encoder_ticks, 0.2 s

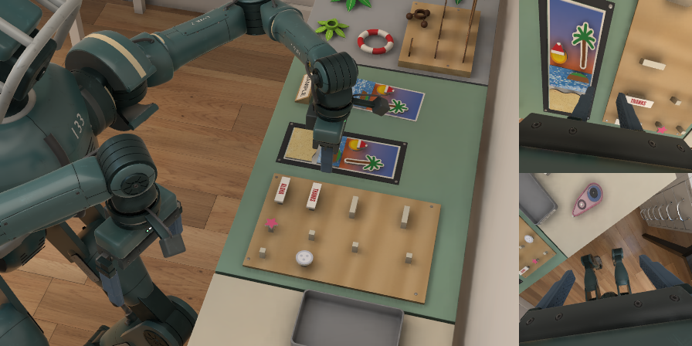R joints 138 24 -105 88 -47 98 -119, 407 -87 259, 0 0 -100, 0 -100 0, 110. L joints 85 79 -73 108 -87 102 -128, 394 401 55, 0 0 -100, 38 -92 0, 39. Torso joints 251. Base. Camera 972 -547 1234, -41 53 -74, 80 60 -2
3615,2320,848,3044,1510,3163,690,110,3018,2942,1218,3277,1059,3212,594,39,251,0,0,2048

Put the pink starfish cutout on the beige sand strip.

3615,2320,848,3045,1510,3163,690,110,3012,2879,1228,3342,1073,3215,723,39,251,0,0,2048
